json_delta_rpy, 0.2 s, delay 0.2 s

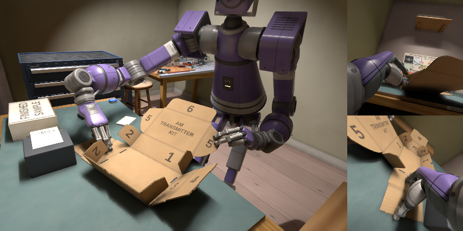R 564 -232 29, 1 -2 -100, 17 99 -2, 96, tips 15 -13 123, 21 106 124, 4 107 125, -12 107 121. L 360 117 83, 60 -76 -26, -63 -25 -73, 0, tips 13 -39 125, 23 -51 124, 1 -53 126, -10 -42 56. Base. Camera 917 334 419, -74 -53 -41, -60 80 5

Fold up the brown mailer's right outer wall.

{"right": {"middle": {"middle_x": 1.4, "middle_y": 0.4, "middle_z": 1.1}}, "left": {"position": {"x": 3.0, "y": 1.9, "z": 5.3}, "rotation": {"roll": 6.0, "pitch": -0.1, "yaw": -4.0}}}
